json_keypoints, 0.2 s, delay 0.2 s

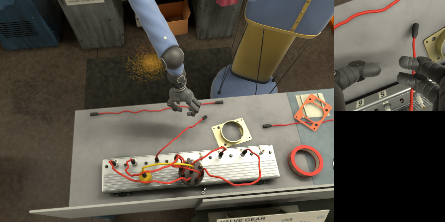R 708 -319 132, 14 22 -96, -5 97 22, 27, tips 0 -25 159, 15 24 160, -15 24 160. Base. Camera 1238 -182 1350, -38 -17 -91, -34 94 -3
{"arm": {"points": [690.6, -345.9, 247.5, 709.2, -341.9, 126.7, 706.6, -296.4, 136.9], "thumb": [0.0, -25.1, 158.6], "index": [15.2, 24.2, 160.0], "middle": [-15.2, 24.0, 160.1]}, "base": [0.0, 0.0, 0.000]}

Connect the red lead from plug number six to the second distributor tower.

{"arm": {"points": [694.2, -261.2, 215.8, 674.4, -274.8, 95.9, 677.4, -228.5, 99.2], "thumb": [0.0, -25.6, 158.7], "index": [15.2, 24.2, 160.7], "middle": [-15.2, 24.6, 160.5]}, "base": [0.0, 0.1, 0.001]}
